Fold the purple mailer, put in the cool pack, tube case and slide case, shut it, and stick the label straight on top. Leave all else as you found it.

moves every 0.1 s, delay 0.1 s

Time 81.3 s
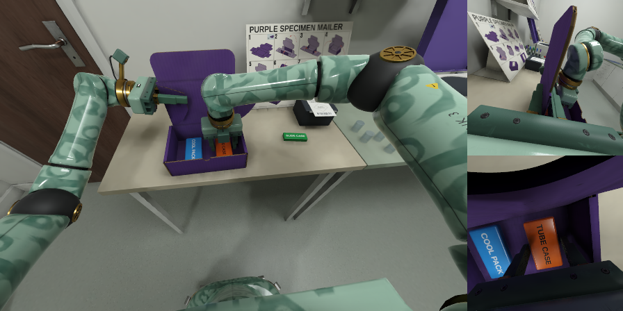C552 R489596340498599511599500514061e558527314 L467560351598517511512500401011e405576277 E493552

R506452490
R523469495500502500500
R543486502500503500500
R554496505499504500500
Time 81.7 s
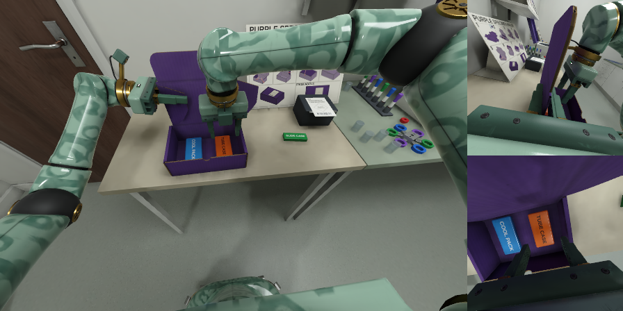C552 R493578337498599512599500513061e564515312 L467560351598517511512500401011e405576278 E493552

R555498506499504499500
R553500508500504499500
R551503512500505499500
R551506516499505500500
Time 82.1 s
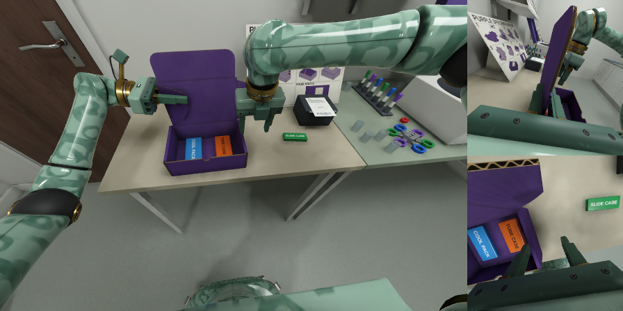C552 R516577340499599512600500508061e584515308 L467560351598517511512500401011e405576278 E493552

R550508518500504500500
R549509519500504499500
R549509519500504499500
R549509520500504499500
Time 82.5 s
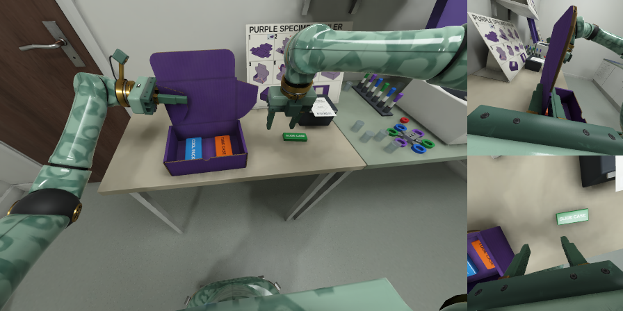C552 R537580347499599512600501501061e598519302 L466560351598517511512500401011e405576278 E493552

R545509519500504500500
R528505511
R510501503
hold
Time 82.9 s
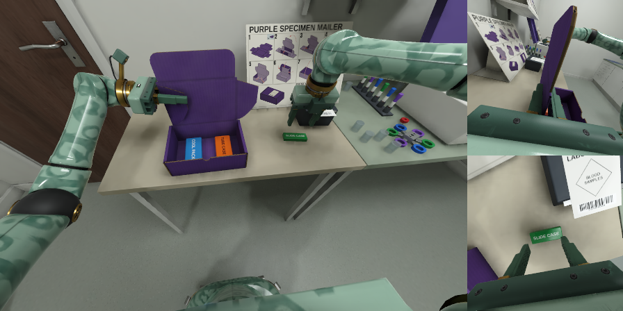C552 R554583355500599511600501496061e606524298 L466560351598517511512500401011e405576278 E493552

hold
hold
hold
R499522499500501500540
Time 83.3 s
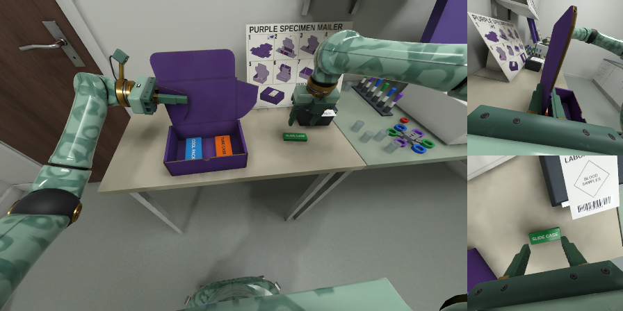C552 R554584355500599512600500496061e606524298 L466560351598517511512500401011e405576278 E493552

R498542499500501500540
R499541499500500500540
R500526499501500500510
R500512498
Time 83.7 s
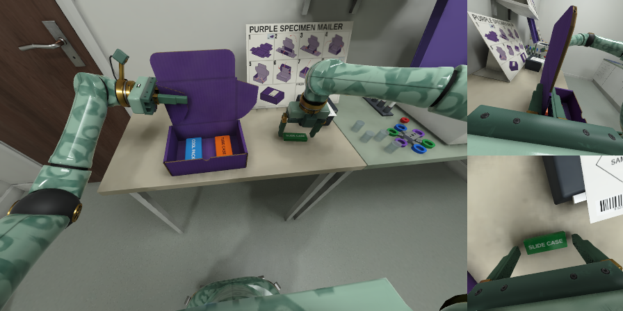C552 R554598355500599511600500495104e605530299 L467560351598517511512500401011e405576277 E493552

hold
R500499499500500500500
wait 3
R500499500500500500475
hold
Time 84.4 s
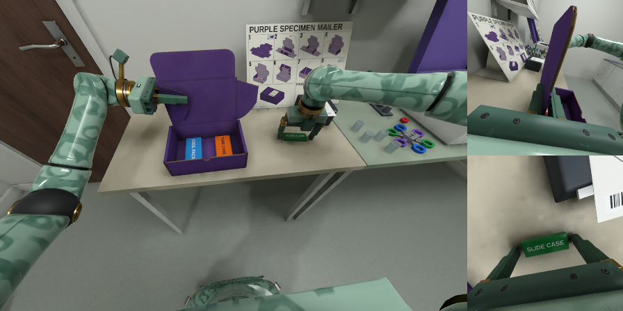C552 R554600355500599512600500495104e605531299 L467560351598517511512500401011e405576278 E493552

hold
hold
R500488499
R499467499
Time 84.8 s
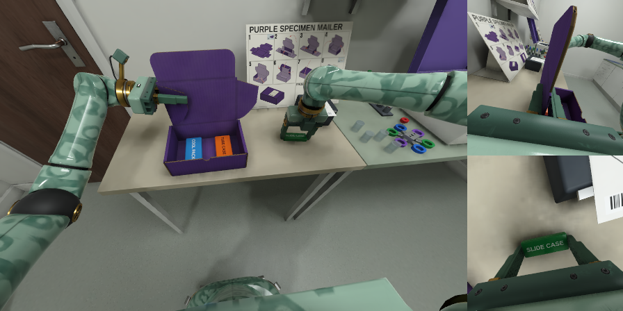C552 R554600355500599512600500495083e605531299 L467560351598517511512500401011e405576278 E493552

R493460497500495500500
R482473492500488500500
R474486489500482500500
R471490488500481500500
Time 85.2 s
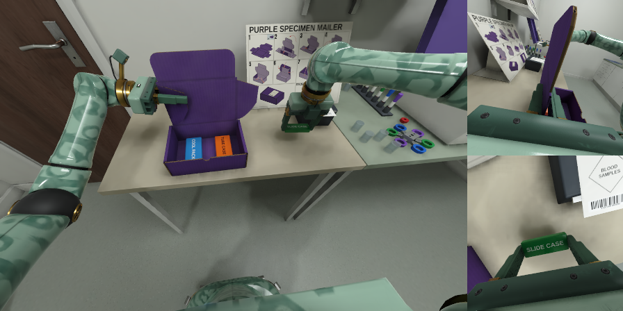C552 R551587353500599512600500503083e605526299 L466560351598517511512500401011e405576278 E493552

R471490487499481500500
R471490487499481500500
R471490487500480501500
R472490487500480501500
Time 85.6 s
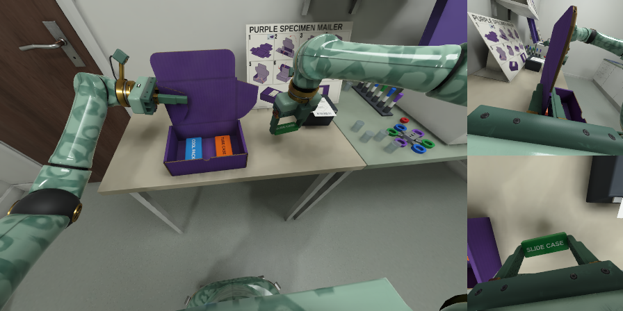C552 R538583348497599511595500531083e600524302 L467560351598517511512500401011e405576278 E493552

R472490487500481500500
R472490487500481500500
R471490487500481500500
R471490487499481501500
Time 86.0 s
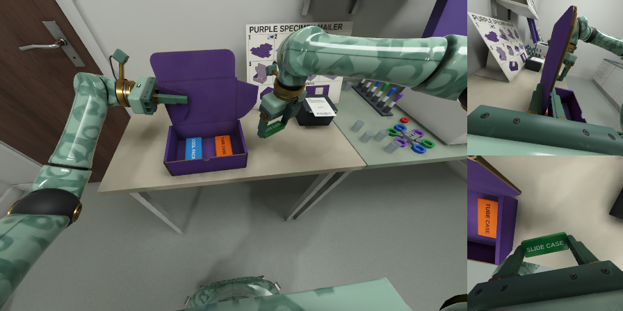C552 R526579343493599510582500557083e594523305 L467560351598517511512500401011e405576278 E493552

R471492489499481501500
R471496493500481500500
R471499496500481500500
R471500497500481501500
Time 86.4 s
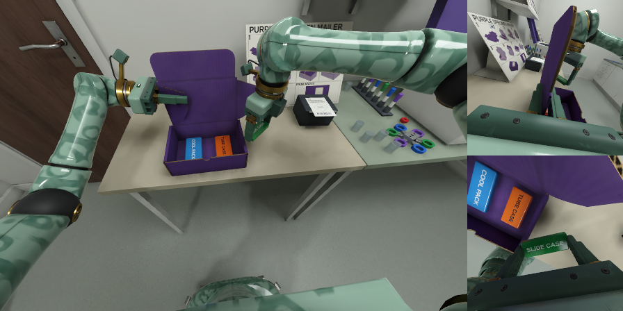C552 R514576338491599507562500578083e586523309 L467560351598517511512500401011e405576278 E493552

R471500497500481501500
R470500497501480500500
R470499496501480500500
R470499496500481501500
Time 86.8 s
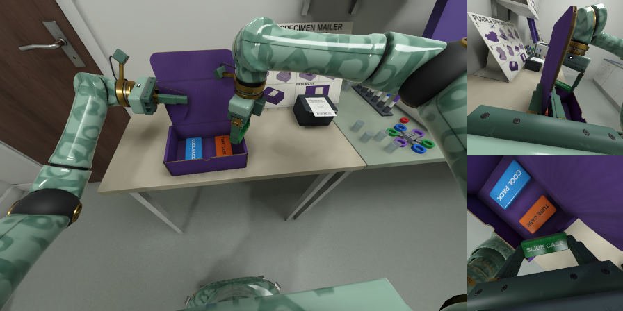C552 R501577337489599504537500593083e575525312 L467560351598517511512500401011e405576278 E493552

R471500496500481501500
R471500497500481500500
R471500497500481500500
R471500496500481500500
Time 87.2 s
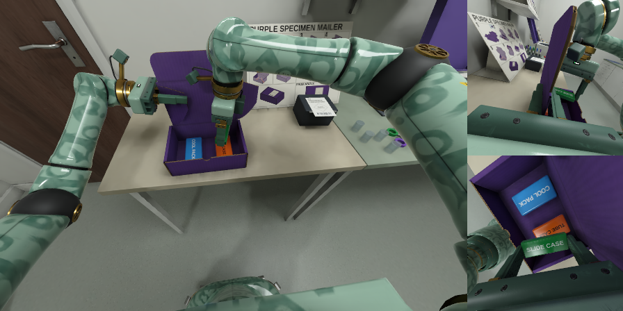C552 R488577336488599501509501600083e564528314 L467560351598517511512500401011e405576278 E493552

R476509496501484501500
R485527498501490501500
R494540499500496500500
R498543499500499500500
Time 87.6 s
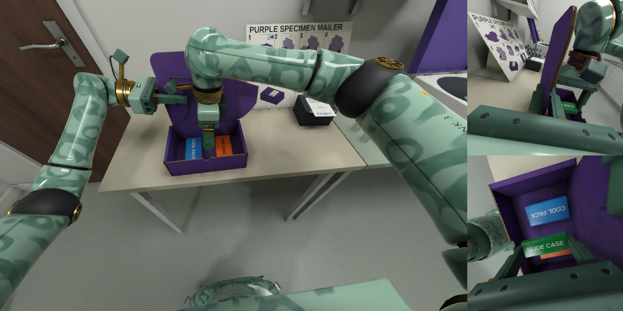C552 R479582335488599498487500599083e554533314 L467560351598517511512500401011e405576278 E493552

R500536499
R501525499
R501513500
hold
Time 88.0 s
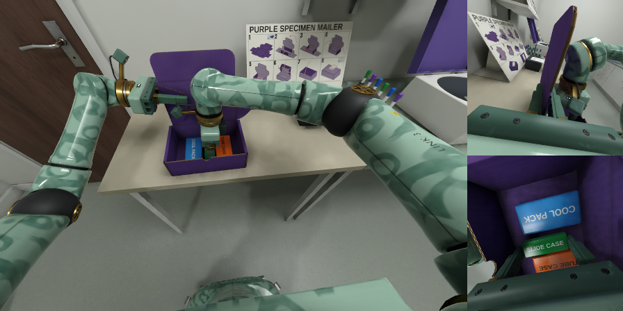C552 R478598335488599498486500599083e553543313 L467560351598517511512500401011e405576278 E493552

hold
R500500499
hold
R500500499500500500510
R500500499500500500508
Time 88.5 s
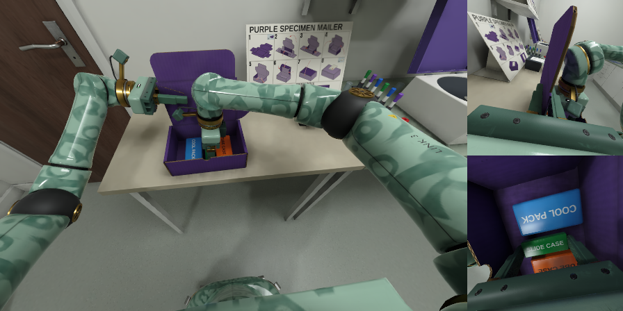C552 R478599335488599499486500599085e553544313 L467560351598517511512500401011e405576278 E493552

hold
hold
R500488499
R500468500
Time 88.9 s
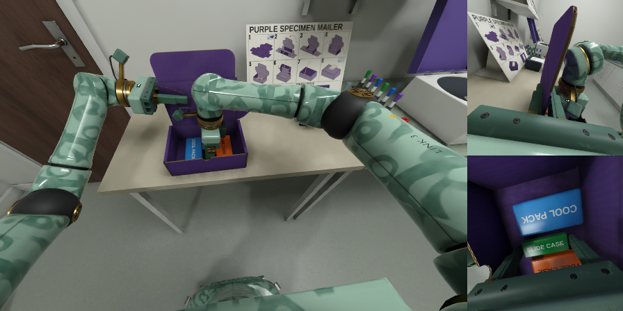C552 R478599335488599498486500599091e553544313 L467560351598517511512500401011e405576278 E493552

R510458501500501502500
R526463500499502506500
R539472501498503509500
R545476501498504510500
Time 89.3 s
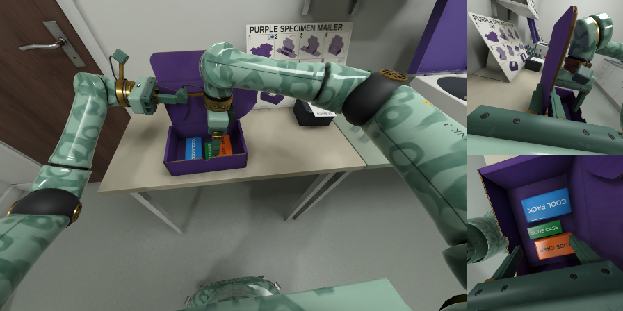C552 R485583336482598498488499599091e560536314 L466560351598517511512500401011e405576278 E493552

R544479503499504511500
R540483507499505513500
R534487513499506515500
R527491518500507516500
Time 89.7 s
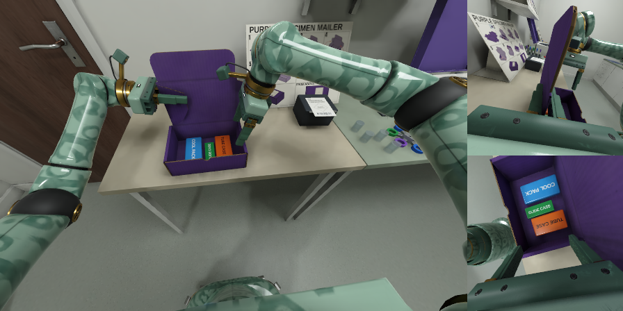C552 R502575338465594499495499600091e584537310 L466560351598517511512500401011e405576278 E493552

R523493521501508516500
R522493521502509517500
R522492521502509517500
R523492522501508517500
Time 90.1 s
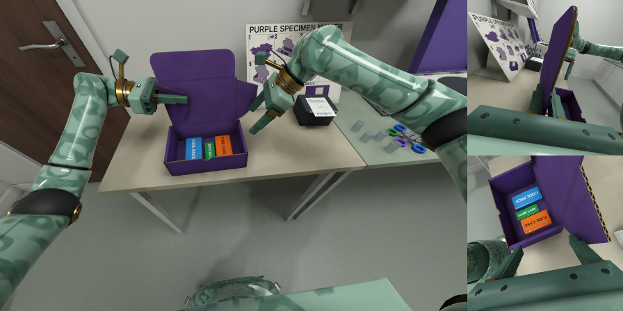C552 R512572347443582506507497600091e598544303 L466560351598517511512500401011e405576278 E493552

R523492522501508517500
R522492522502508517500
R518492525502507516500
R510493531501503515500
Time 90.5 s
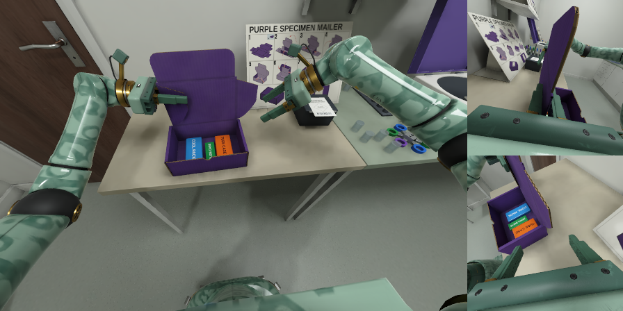C552 R522568357426565515519499598091e607550295 L466560351598517511512500401011e405576278 E493552

R501494539501499514500
R493495547502495513500
R480496539502493512500
R464497520502493511500
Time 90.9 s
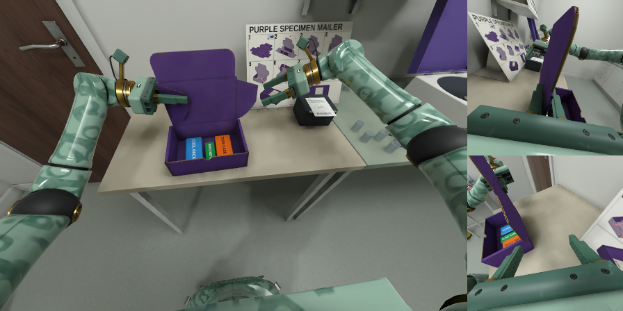C552 R522566375414549513516501599091e599554300 L467560351598517511512500401011e405576278 E493552

R465497497502494508500e479506508
R481498476501494505500e505508495
R493497465501493504500
R492497463500491505500
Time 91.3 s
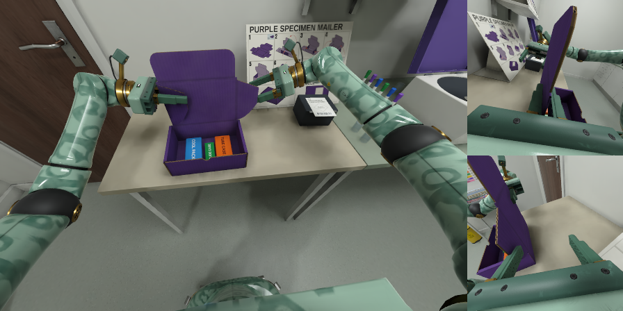C552 R511565372408539505506500600091e590557304 L466560351598517511511500401011e405576278 E493552

R482495469500489505500
R473491477500488505500
R468488487499490505500
R466486496499493505500
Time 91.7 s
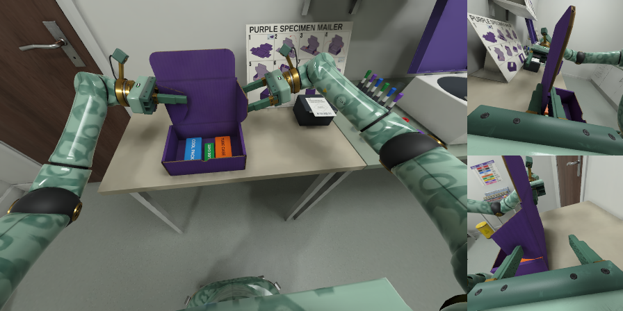C552 R503563361406533491491500600091e590561302 L466559351598517510510499400012e405576278 E493552

R465487498499496506500
R466491494499498507500
R468494490499500507500
R470495488499501507500e490510499
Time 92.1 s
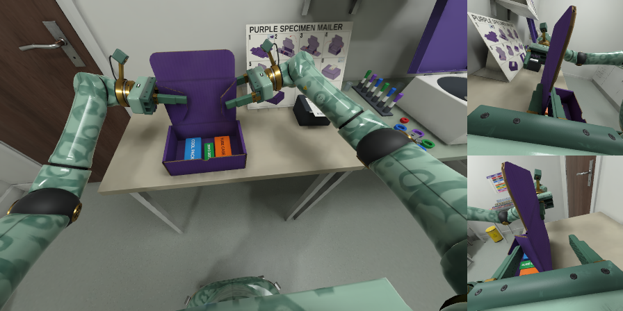C552 R489559359404524485485500599091e580562306 L466560351598517511511500401011e405576278 E493552

R477495490499501506500
R489498495
hold
hold
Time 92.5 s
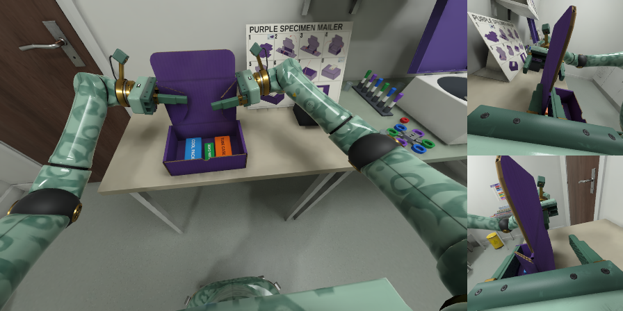C552 R482558356403518486486500599091e576565306 L466560351598517511511500401011e405576278 E493552

hold
R500499499
R500499499500500500460
R500499499500500500460
R501499500500500500460
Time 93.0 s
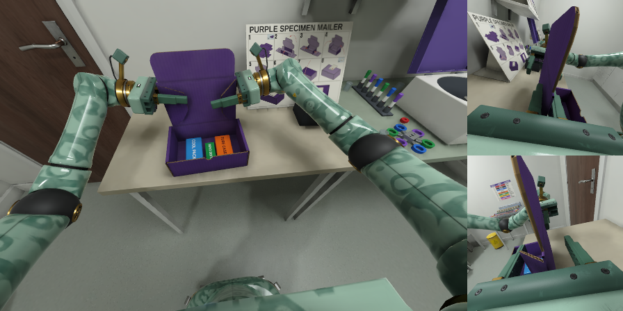C552 R482558355403518486486500599059e576565306 L466560351598517512512500401012e405576278 E493552

R501499500500500500460
R501499500500500500490
R500499500500500500495
hold
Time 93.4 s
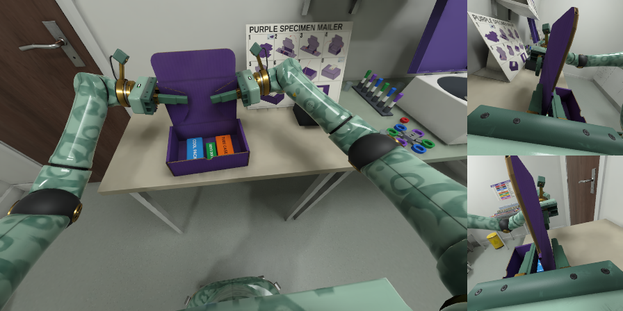C552 R482558356403518485485500599026e576565306 L467560351598517512512500401011e405576278 E493552

hold
hold
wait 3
L500499498500501500531
hold
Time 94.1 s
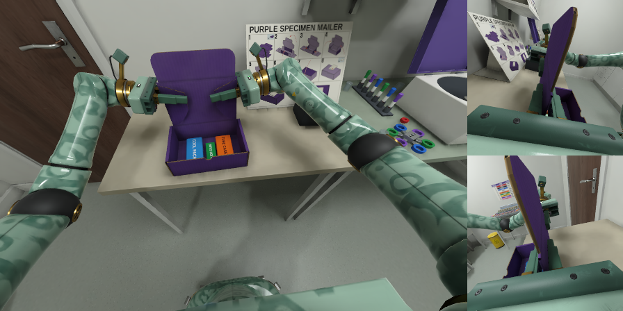C552 R482558355403518485484500599011e576565306 L466560351598517512512500401011e405576278 E493552

hold
hold
L491497498499498501500
L474493495498496502500
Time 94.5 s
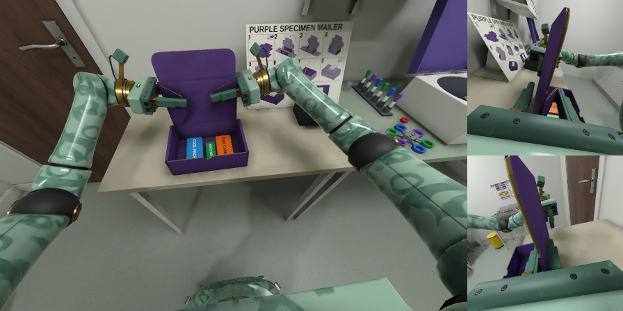C552 R482558356403518485485500599011e576565306 L466560351598517511511500401042e405576278 E493552

R500499498 L460489492496494503500e475494487
L453487490495493504500e471491484
L459482495494492504500
L470475506492492504500
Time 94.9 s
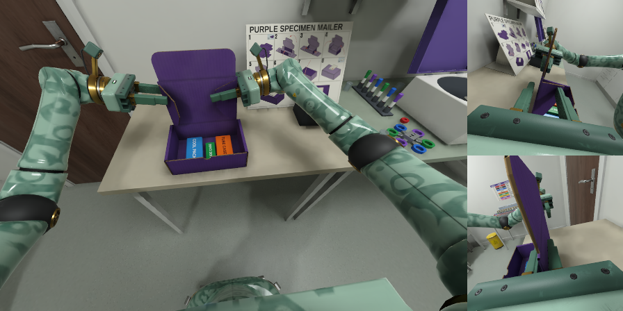C552 R482558356403518486486500599011e576565306 L452556349596522518520495402042e395574273 E493552

L482468517489493502500
L490463525488493501500
L500464526489494501500
L513472523490495501500
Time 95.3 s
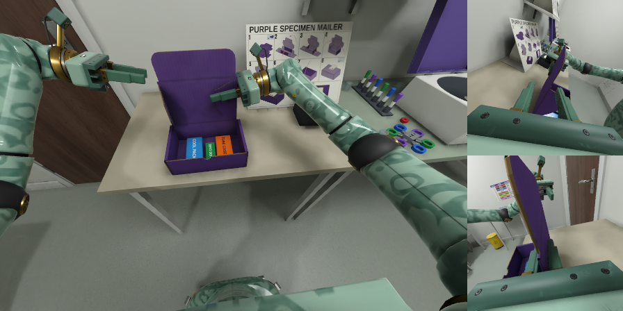C552 R482558356403518486485500599011e576565306 L442544355592529525531482407042e391561277 E493552

L527483518493498500500
L541492514495501500500
L541498502498502500500
L529499486499503499500
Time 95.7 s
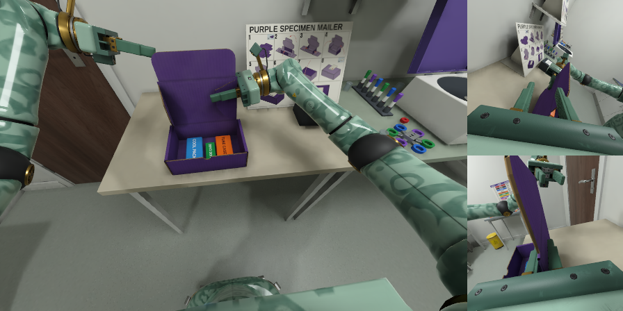C552 R482558356403518486485500599011e576565306 L452536363591533523533471410042e399551286 E493552

L516502475500504499500
L510504471500504500500
L509510473500505500500
L508518478499507500500
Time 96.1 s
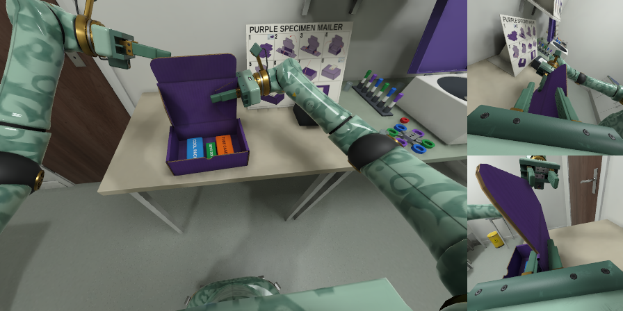C552 R482558355403518484484499599012e576565306 L461536355593533519529470409041e398556284 E493552

L506524486496508499500
L504529495492508499500
L502530500488506498500
L501528500485504498500
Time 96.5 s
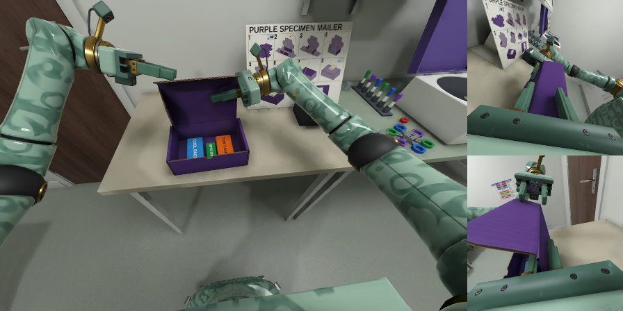C552 R482558355403518485484499599012e576565306 L463544349595531507519464409042e398561282 E493552

L500522499487502499500
L500512499493500500500
hold
hold
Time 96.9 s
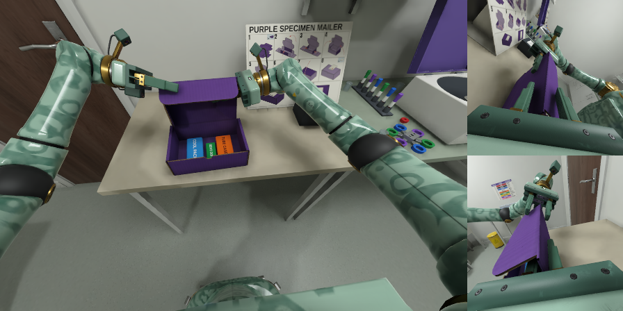C552 R482558355403518485484500599011e576565306 L464552349596528499515448416043e399562283 E493552

hold
R500499501499501500533
hold
hold
hold
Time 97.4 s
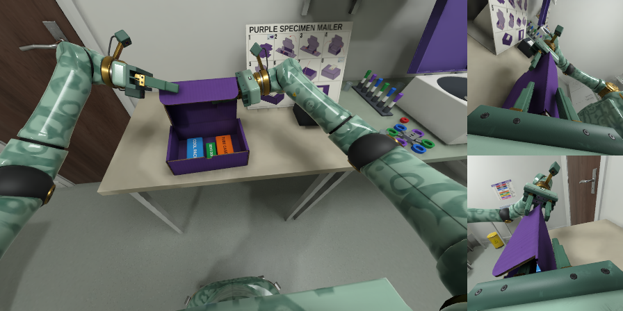C552 R482558356403518485485500599043e576565306 L464552349596529499515448416043e399562283 E493552

R512498500500501499500
R534495502500501498500
R551492504501502497500 L500502499502500501500
R557491505501502497500e532495490 L500502497504500501500
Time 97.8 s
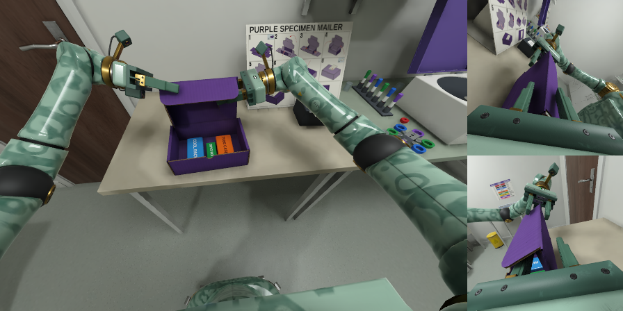C552 R488557356403519486486500599045e581564305 L464552349596529499515448416043e399562283 E493552

R554493501500505497500e534499485 L501503492508500502500
R549497495500512496500 L501505485514500504500
R545499490500517496500 L502507480518500505500
R544499488500518497500 L502508479520500504500
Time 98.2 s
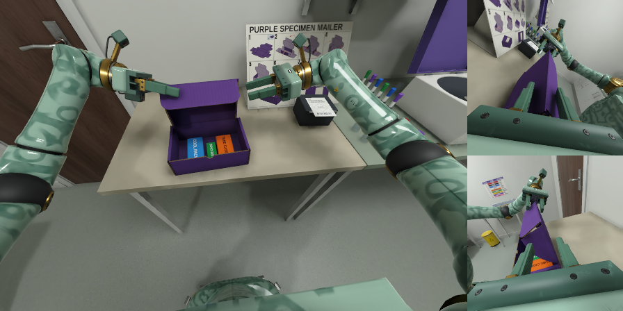C552 R510555356403524496496500600044e597564298 L464553345595531503516459410043e397566279 E493552

R538501491497516500500 L502510480520500504500
R528504494493514504500 L502512481520500505500
R520505498490512509500 L502513482520500505500
R517506499489510511500 L502514483520500504500
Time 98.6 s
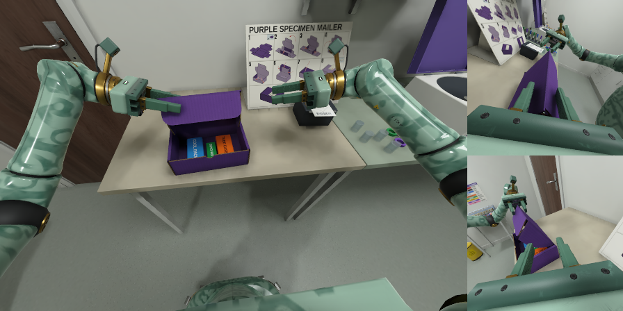C552 R526555353405524519521505598044e614563283 L466556337593533513518487403043e394574271 E493552

R517506500488510511500 L501516484520501504500
R516506499488510511500 L501517485520501505500e505524478
R516506500489511512500 L501518486520500505500
R517507500489511512500 L502519487520500505500
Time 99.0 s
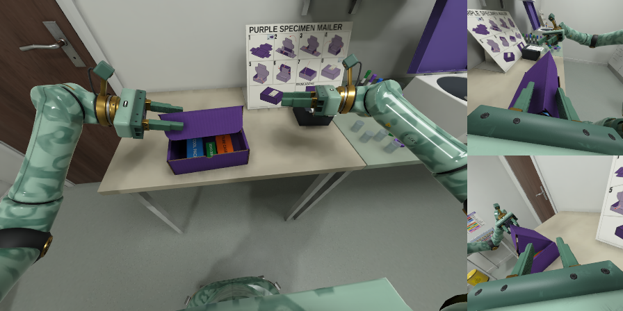C552 R534558353406513530533526591044e620566274 L467562330592533522517516403043e394584262 E493552

R517507500488510511500e505512479 L502520489520500504500
R517507500488510511500e502516479 L502521490520500504500
R517507500488511511500e501515478 L501522492520499504500
R518507500489511511500e501513478 L500521493520499505500
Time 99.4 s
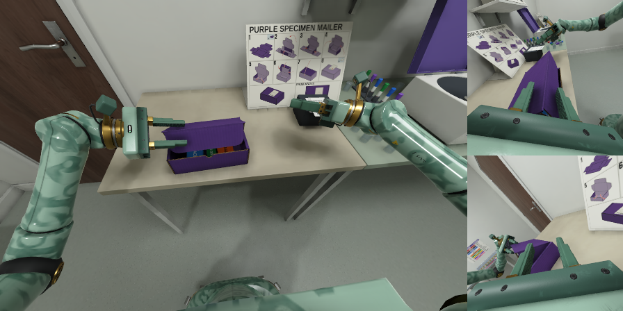C552 R541561353410504543540547579044e622570264 L468570325590530531516544412043e398594251 E493552

R514505500492508509500 L500517495515500504500
R506503500496504505500 L500509498507500502500
R501500500
hold
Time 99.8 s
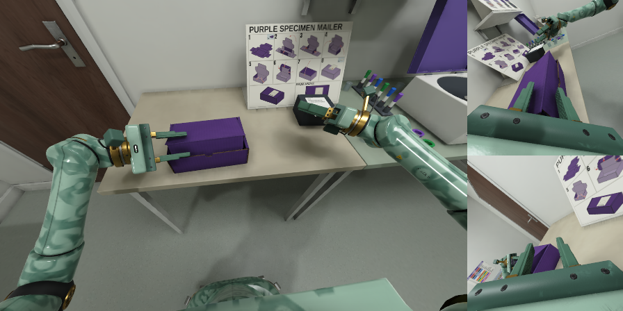C552 R547563353415499553542561567044e623573258 L468576322589526538514563423043e404600243 E493552

L500500500500500500500
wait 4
R500500500
hold
hold
R499500500
hold
R501500500499500501491 L500500499499500500527
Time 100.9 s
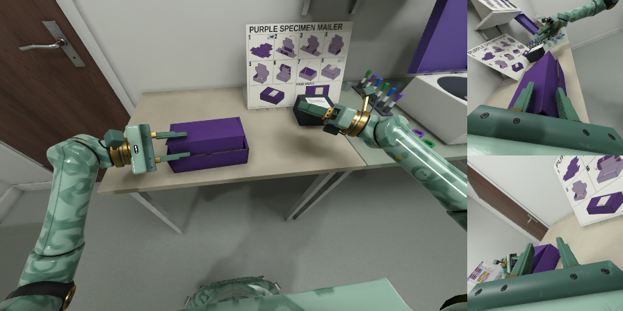C552 R547563353415499553542561568044e623574258 L468576322589526538514563423043e404601243 E493552

R508503500495504505500 L502498493493500499500
R515506499490509509500e500507483 L503497487487499499500
R518507499488511511500 L500499487483499499500
R518507499489511511500 L496502491482499499500
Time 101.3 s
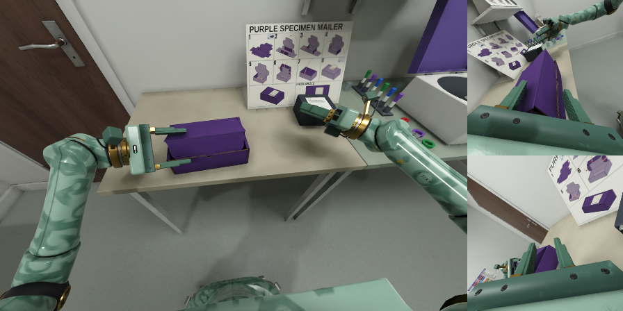C552 R550565353419497558541568560035e623575254 L469576320589529535515555418070e401599242 E493552

R518508500489510511500 L494505496482499499500
R519509500488510511500 L493505498483499499500
R519509500488511511500e503500484 L494504498483499500500e488488508
R519508499488511511500e503498485 L495504500482500501500e489487511
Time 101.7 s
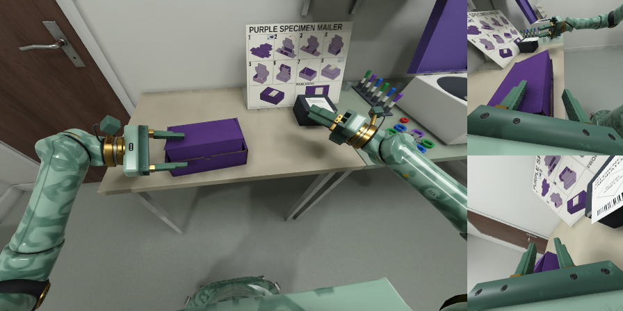C552 R558569353429496570536584541035e625575247 L467577318589536529517532407070e394594244 E493552

R519508499489511512500e505494487 L496504501482500501500
R518508500489511511500e507490489 L496504501482499501500
R519509499488511511500e507489491 L497504501482500500500
R519509499488510511500 L497504502483500500500
